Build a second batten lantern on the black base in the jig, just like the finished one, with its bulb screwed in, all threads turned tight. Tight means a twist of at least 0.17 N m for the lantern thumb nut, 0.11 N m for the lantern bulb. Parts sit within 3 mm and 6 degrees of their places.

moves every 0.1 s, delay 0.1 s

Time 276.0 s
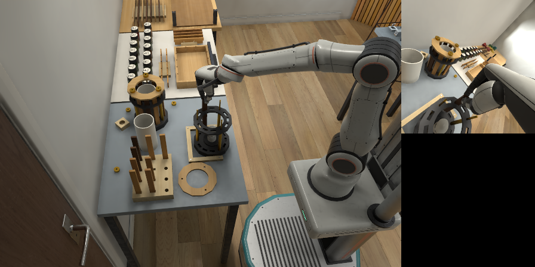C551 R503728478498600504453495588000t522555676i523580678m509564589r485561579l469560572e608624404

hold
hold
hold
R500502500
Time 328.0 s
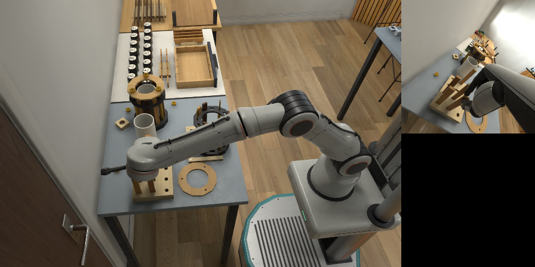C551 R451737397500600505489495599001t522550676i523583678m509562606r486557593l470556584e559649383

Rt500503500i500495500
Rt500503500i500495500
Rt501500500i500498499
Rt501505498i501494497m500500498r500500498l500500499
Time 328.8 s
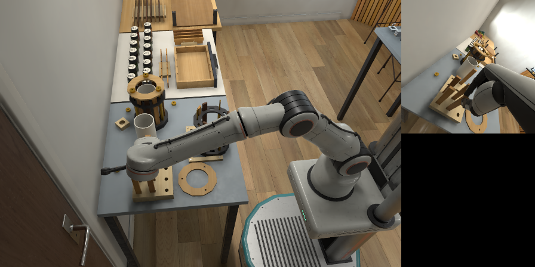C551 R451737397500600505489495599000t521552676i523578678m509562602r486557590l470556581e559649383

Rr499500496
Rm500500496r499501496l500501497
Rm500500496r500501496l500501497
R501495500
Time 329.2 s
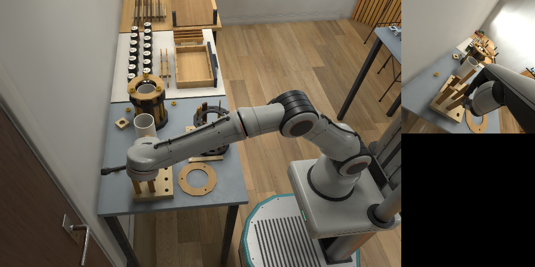C551 R451737397500600505489495599000t521553676i523578678m509562596r486557585l470557577e559649383

R501476500m500500496r500501496l500501497
R502455501m500500496
R506446506500501500500
R510449512m500501497r499502499l500501499
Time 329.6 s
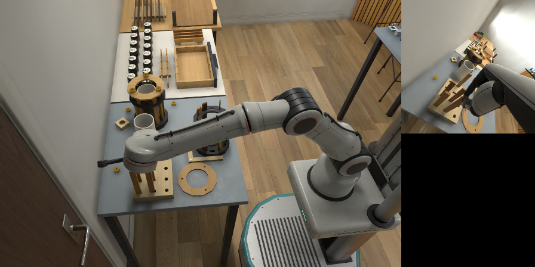C551 R451724398500600505489495599000t521553676i523578678m509562591r486558581l469559573e560647384

R516456522
R523463531500501499500
R527467536500502499500m500501499r500502499
R528467536500502500500
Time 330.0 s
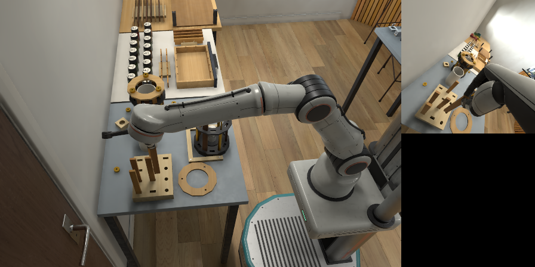C551 R458706408500600505491495599000t521553676i523578678m509563589r486560580l469560573e568640388

R528467536500502500500
R528467536501502499500
R528469536501502499500
R528471536500502499500
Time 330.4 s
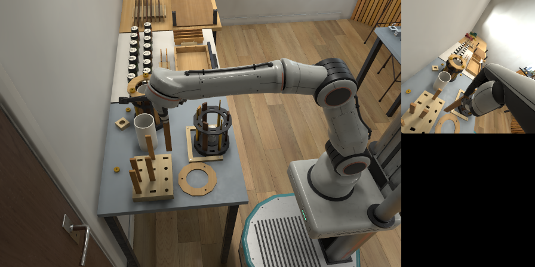C551 R470692424500600504493496600000t521553676i523578678m509564589r486561579l469560572e580633394

R529473539500503499500
R531477541501503499500
R531483541
R533487543501502500500
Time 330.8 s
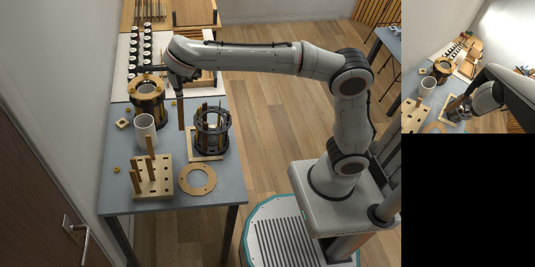C551 R482681441501600504497496600000t521553676i523578678m509564589r486561579l469560572e590628398

R534492544501503500500
R534496544501503500500
R533499543501502499500
R533500544501502499500
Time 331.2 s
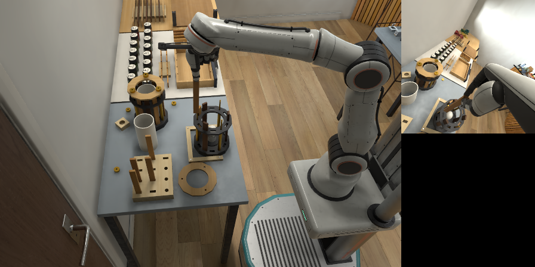C551 R495679460500600504500496600000t521553676i523578678m509564589r486561579l469560572e601625401

R533502543501503500500
R531506540
R523517529
R513526516501501500500
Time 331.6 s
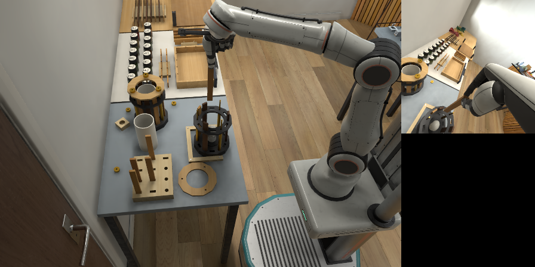C551 R509681479500600503502496600000t521553676i523578678m509564589r486561579l469560572e608624402

R504526505
R500519500
R500513499
R501509499
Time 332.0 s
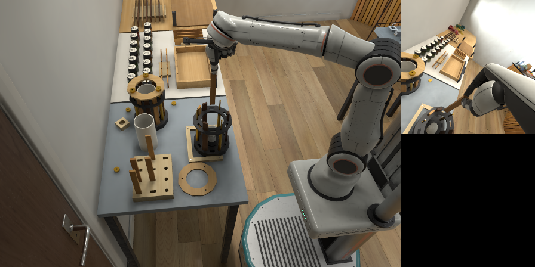C551 R510691481501600504503496600000t521553676i523578678m509564589r486561579l469560572e609624402

R501504499
hold
hold
hold
hold
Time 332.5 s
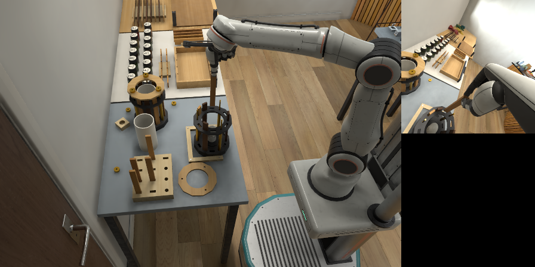C551 R511693481501600504503496600000t521553676i523578678m509564589r486561579l469560572e609624402

hold
hold
R500500499
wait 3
R501504501
R501508501500501500500
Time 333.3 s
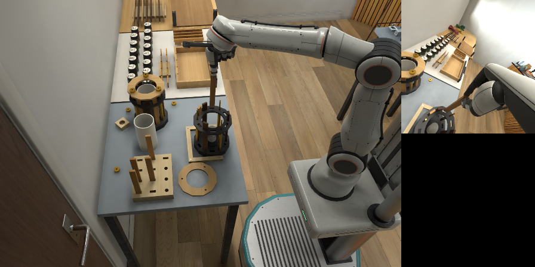C551 R510693481501600504503496600000t521553676i523578678m509564589r486561579l469560572e609624402

R501509501
R501508500
R501509500
R500509500t502511497i501490497
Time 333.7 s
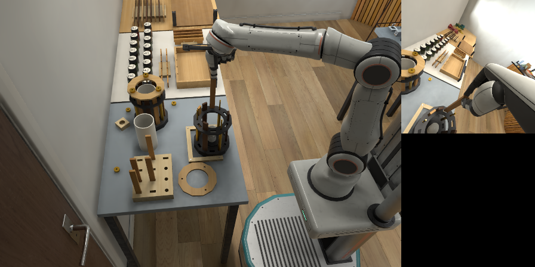C551 R511697481501600504504496600000t521553676i523578678m509564589r486561579l469560572e609624403

R500505500
R501501499
hold
hold
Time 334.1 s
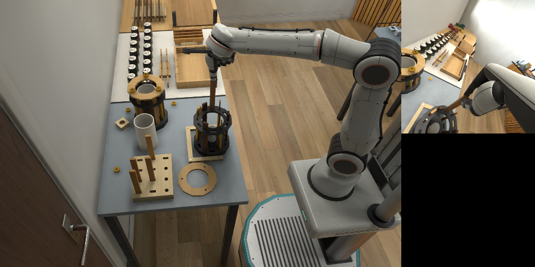C551 R510699481501600504504496600000t521553676i523578678m509564588r486561579l469560572e608624403

hold
R500517499501500500500
R500535498
R500543498501499499500
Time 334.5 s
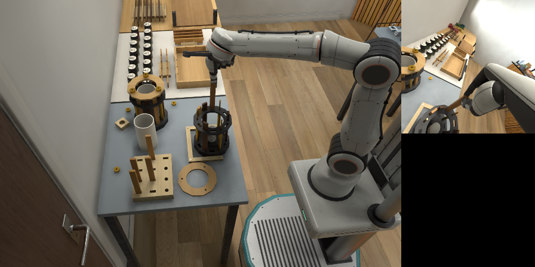C551 R510704481501600505504495600000t521553676i523578678m509564588r486561579l469560572e608624403

R500540499
R501538499
R501536499
R501528500
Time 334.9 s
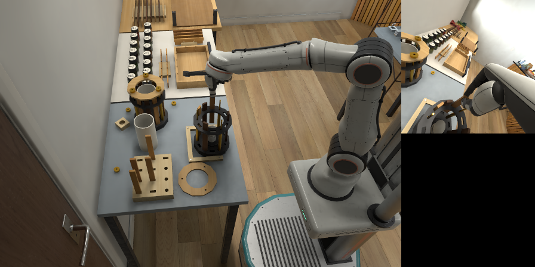C551 R510722481502600505503494600000t521553676i523578678m509564588r486561579l469560572e604625404

R501518500
R502509500500501501500
hold
hold
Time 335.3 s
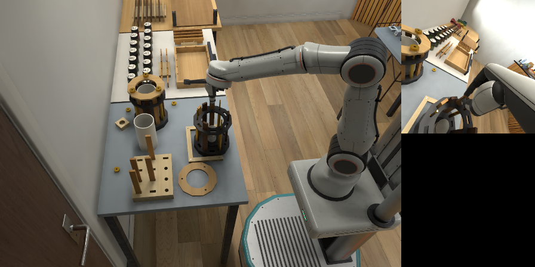C551 R511730481501600505504494600000t521553676i523578678m509564588r486561579l469560572e601625406

hold
hold
R501502499501500500500
R501504498
R501504499
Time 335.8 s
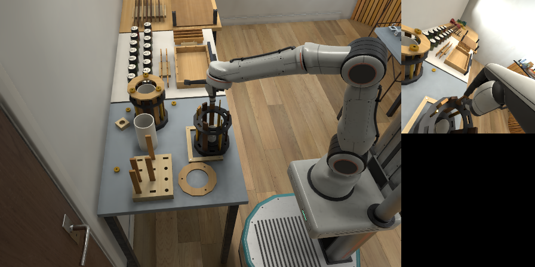C551 R511730480501600506504494600000t521553676i523578678m509564588r486561579l469560572e601625405

R500503500
R500503500
R501504499
R501504499
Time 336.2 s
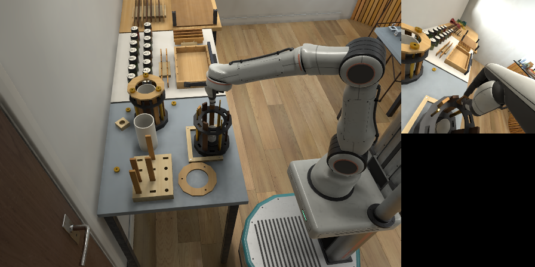C551 R511732480501600506504494600000t521553676i523578678m509564588r486561579l469560572e601625406

R501504500
R500503500
hold
hold
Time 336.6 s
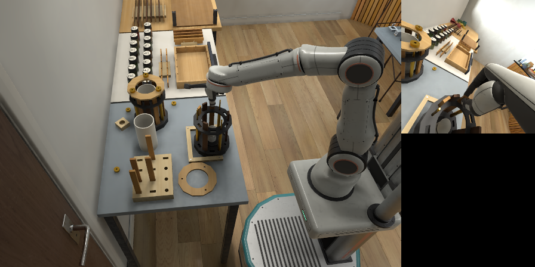C551 R511734480501600506504494600000t521553676i523578678m509564588r486561579l469560572e600626406

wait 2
R501500500t501508497i501492497
Rt500503499i500497499
Rt500499500i500501500
Rt500499500i500502500
Rt500498500i500502500
Rt500498500i499502500
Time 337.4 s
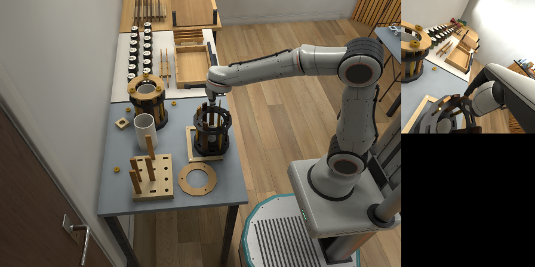C551 R511734480501600506504494600000t521551676i523580678m509564589r486561579l469560572e600626406

Rt500497500i499503500
Ri499504500m500499502r500499502l500499502
Rt500499500m500500503r500500505l500500504
Ri500503500m500498510r500498505l500498505
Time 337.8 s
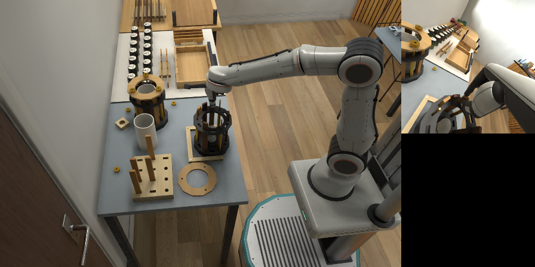C551 R511734480501600506504494600004t521548676i522583678m509564590r486561581l468559573e600626406

Ri500502500m500499506r500497509l501497508
Rm500499510
Rm500500508r500501505l501500504
Rr500500503l501500502
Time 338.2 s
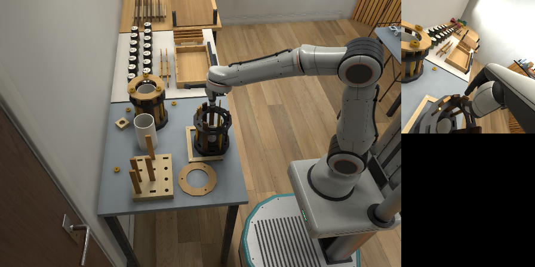C551 R511734480501600506504494600004t521548676i522585678m509562598r486558589l469556581e600626406

Rr500500503l501500502
R500497498m499500502r500499502
R495483493500499501500r500499502l500499502
R488469486
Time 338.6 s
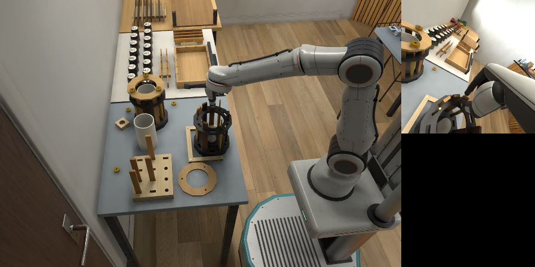C551 R510733480501600506504494600004t521548676i522585678m509562605r486558593l470556584e600626406

R478469475500498500500
R470480466
R467487462499498499500l501500500
R466487462499497499500
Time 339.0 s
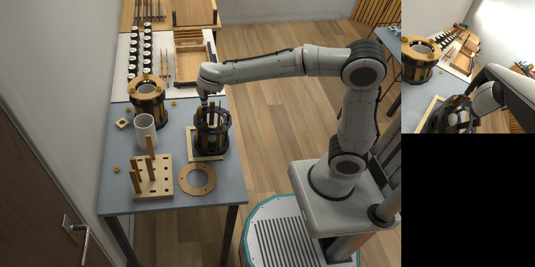C551 R500722468500600507502493600004t521548676i523585678m509562606r486557594l469555585e600625403

R466488462499497500500
R465489461
R466493461499498500500
R466497461499497500500
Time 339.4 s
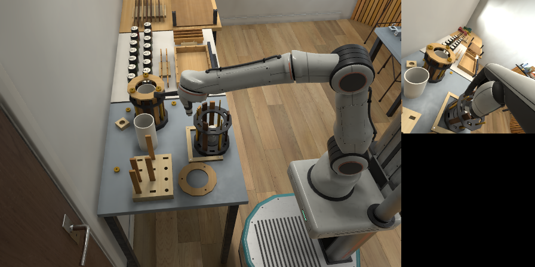C551 R487717454501600507499493600004t521548676i523585678m509562606r486557594l470555585e592628401

R465501461498497500500
R466504461498497500500
R466509461499497501500
R467511463499497501500
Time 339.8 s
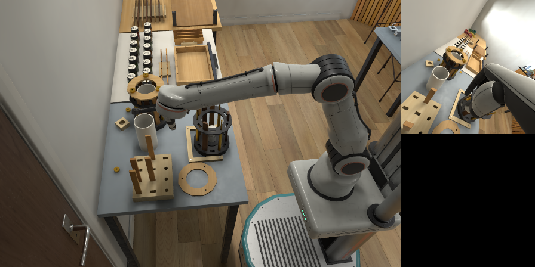C551 R470718434501600506494494600004t521548676i523585678m509562606r486557594l470555585e580632398

R467512463
R467513463499498501500
R469514465499497501500
R474514470
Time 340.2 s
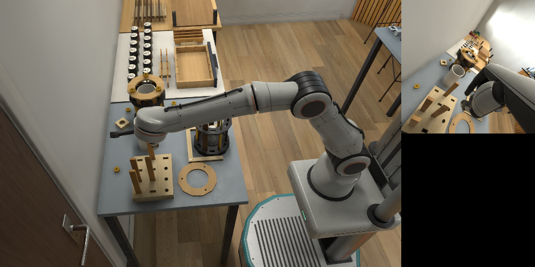C551 R456724417501600506491494599004t521548676i523585678m509562606r486557594l470555585e567641392

R484516481499498501500
R493517492
R499511499
hold
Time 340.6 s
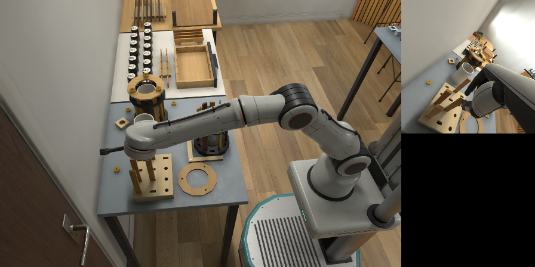C551 R450730410501600505490495599004t521548676i523585678m509562606r486557594l470555585e559648388

hold
hold
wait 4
R502499501
hold
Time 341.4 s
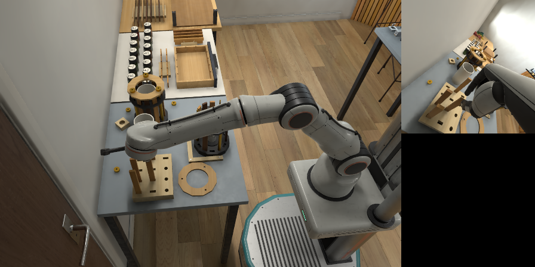C551 R450731410500600505489495599004t521548676i523585678m509562606r486557594l470555585e560647388

R501499501
hold
hold
R501505500
R500511500
